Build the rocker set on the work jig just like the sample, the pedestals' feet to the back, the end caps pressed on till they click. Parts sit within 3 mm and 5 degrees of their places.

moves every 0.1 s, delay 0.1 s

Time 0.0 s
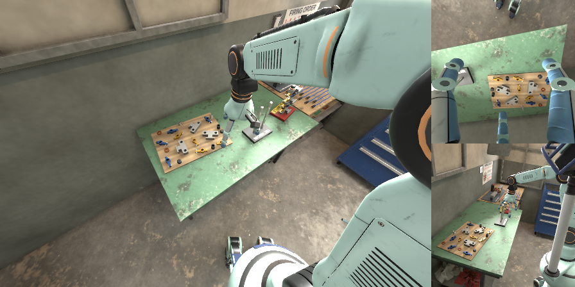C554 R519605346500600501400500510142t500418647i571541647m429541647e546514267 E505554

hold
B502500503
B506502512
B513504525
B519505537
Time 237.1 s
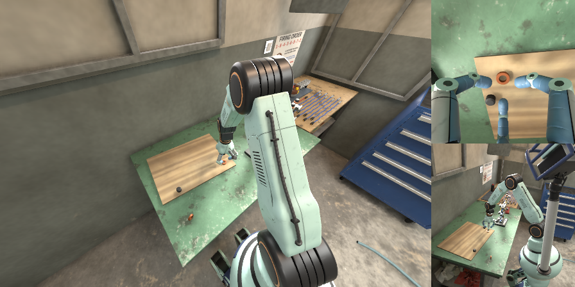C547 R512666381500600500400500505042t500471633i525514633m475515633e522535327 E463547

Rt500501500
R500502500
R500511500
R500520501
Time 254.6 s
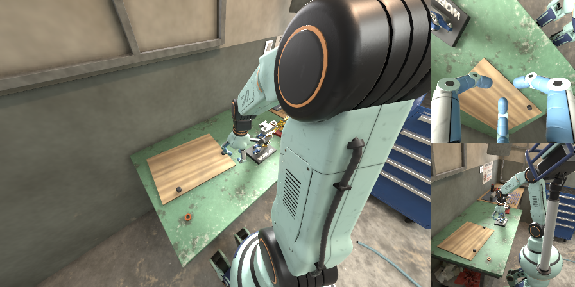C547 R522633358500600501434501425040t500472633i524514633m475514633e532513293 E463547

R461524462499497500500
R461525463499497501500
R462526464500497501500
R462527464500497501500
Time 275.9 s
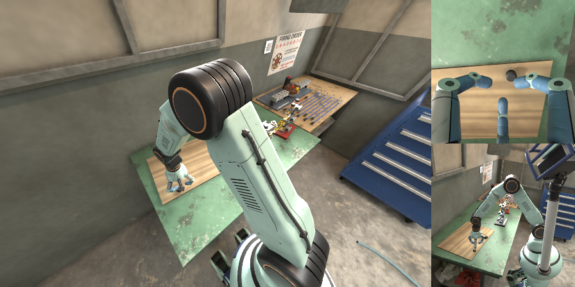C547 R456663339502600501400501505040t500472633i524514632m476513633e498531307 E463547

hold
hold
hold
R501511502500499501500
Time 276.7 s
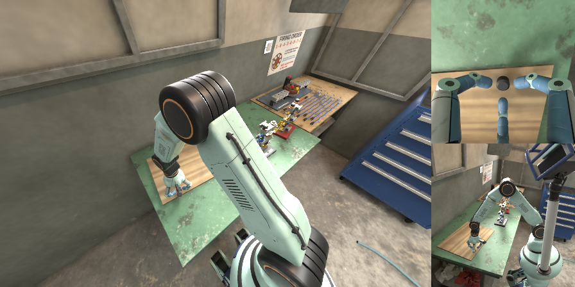C547 R453672338500600500400500505040t500472633i524514632m476513633e493537310 E463547

hold
R500500500
hold
Rt500506500i496498500m504498500
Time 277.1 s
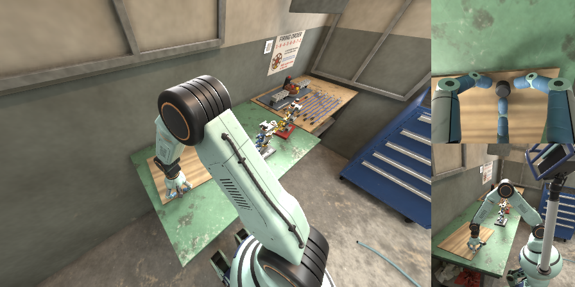C547 R453675338499600500400499505040t500472633i524514632m476513633e491539311 E463547

hold
Ri496497500m504498500
Rt500503500i496497500m504498500
Rt500503500i496497500m504498500
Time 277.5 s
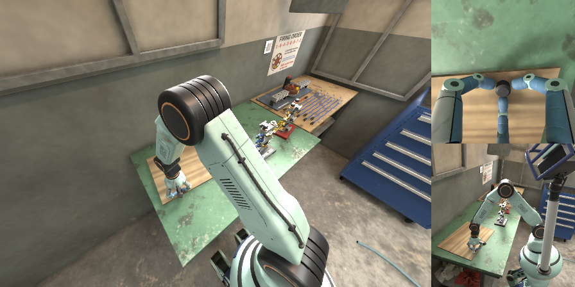C547 R453675338499600500400499505031t500477633i521512632m480511633e491539311 E463547

Ri496498500m504498500
Rt500503500i496498500m504498500
Rt500504500i496498500m504498500
Rt500499500i499500500m501500500
Rt500501498i497498498m503498498
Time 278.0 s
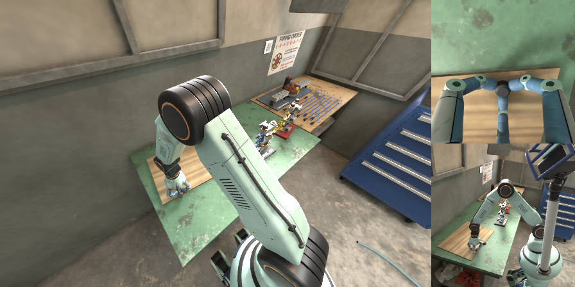C547 R453675338499600500400499505022t500481633i517509633m484509633e491539311 E463547

Rt500503497i494497496m506497496
Rt500505497i493496495m507496495
hold
R500498500
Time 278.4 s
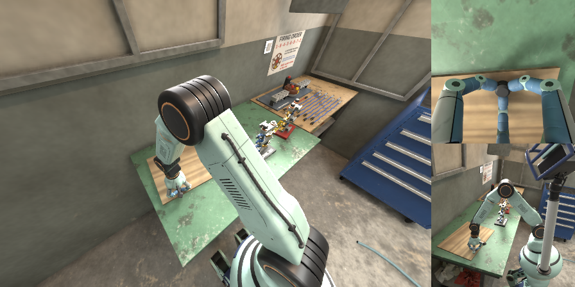C547 R453675338499600500400499505020t500481632i516509632m485509632e491539311 E463547

R500486500
R503474501
R516467508
R530466517
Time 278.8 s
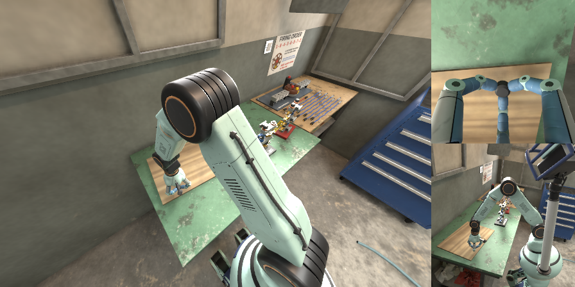C547 R454667339499600500400499505020t500481632i515509632m485509632e495535309 E463547

R540469524
R546471527
R547473528
R548473528
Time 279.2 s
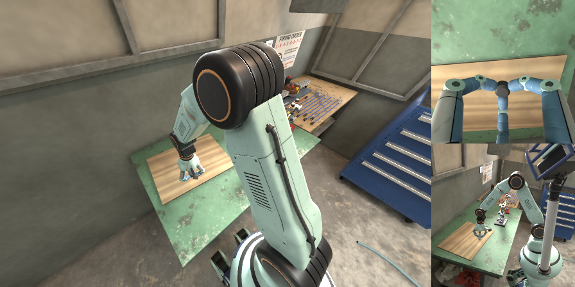C547 R472653349499600500400499505020t500481632i515509632m485509632e508525306 E463547

R548473528
R549473529
R548473529
R548473529
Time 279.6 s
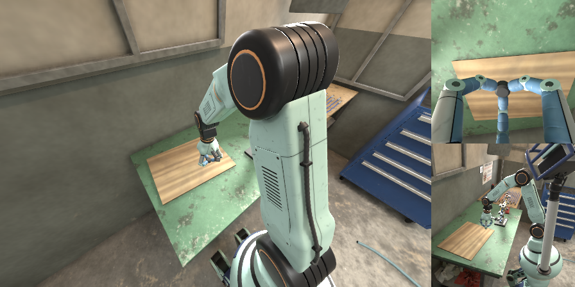C547 R494641362499600500400499505020t500481632i515509632m485509632e520520304 E463547

R548473529
R549472529
R548473529
R548473529
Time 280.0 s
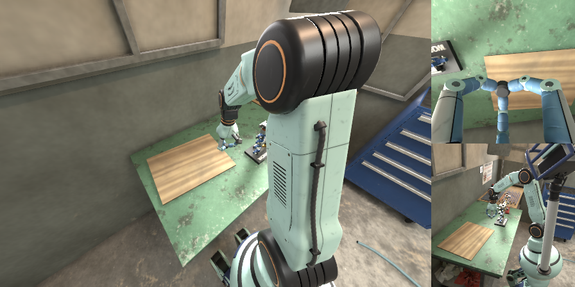C547 R515629374499600500400499505020t500481632i515509632m485509632e528518303 E463547

R549474529
R549475529
R550478530500500500500
R550481531
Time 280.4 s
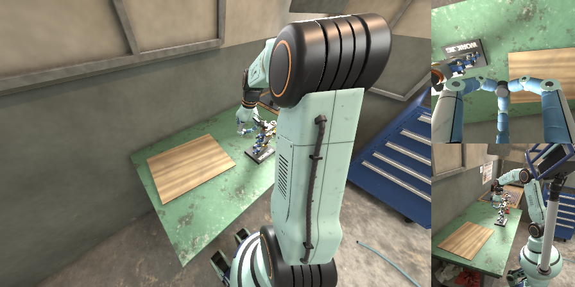C547 R537617387499600500400499505020t500481632i515509632m485509632e534519307 E463547

R552486532
R553491532
R553497531501500499500
R550501529i495496497m505496496
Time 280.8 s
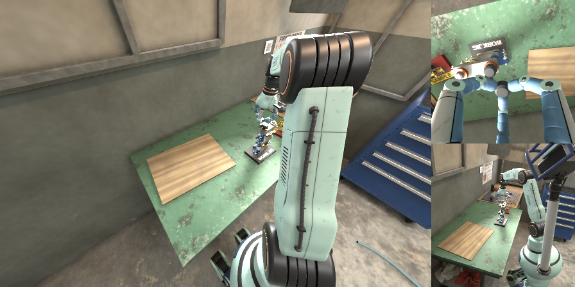C547 R560612401499600499400499505020t500481632i515509631m485509632e542524317 E463547

R540504524
R528505517
R514503509
hold
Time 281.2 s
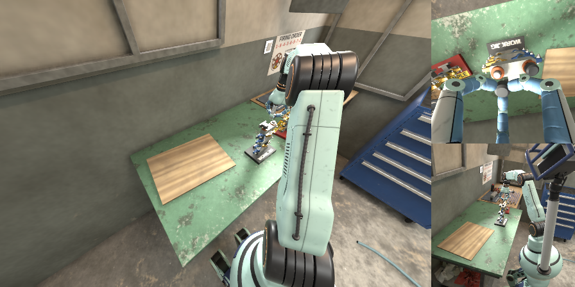C547 R576613410499600499400499505020t500480632i516508632m485508631e551533328 E463547

hold
hold
R504509498501500497500
R507517496501500495500
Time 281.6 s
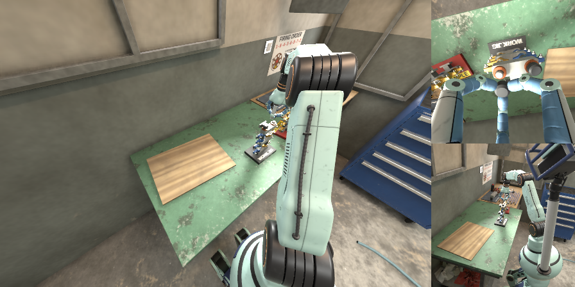C547 R576614410500600500400500505020t500480632i516508632m485508631e552533328 E463547

R505518497500500496500
R502514499t500505497m504496498
R500508500
hold
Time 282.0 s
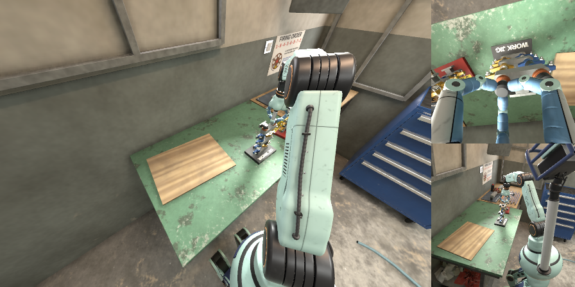C547 R578621409505600500400505505020t500481632i516508631m485508631e551534329 E463547

hold
hold
R500503500t500507495i492495495m509494494
R500506500t500508495i490494494m510493493
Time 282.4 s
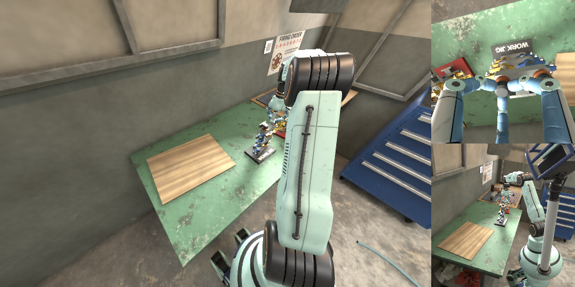C547 R578621409505600500400505505020t500481632i516508631m485508632e551534329 E463547

R500508500
R500508500
R500508500
Rm509494495
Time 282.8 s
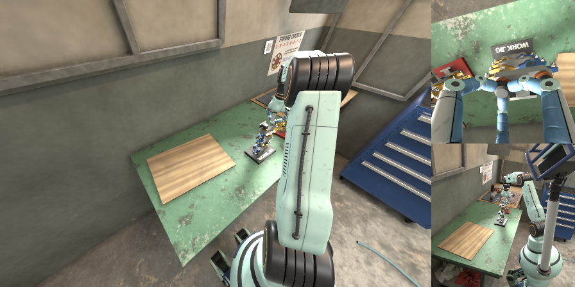C546 R578622409505600501400505505020t500481631i515508631m485507631e551534329 E463547

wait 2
R500504501
R500502501
R500499501
R500497501
R500497500
hold
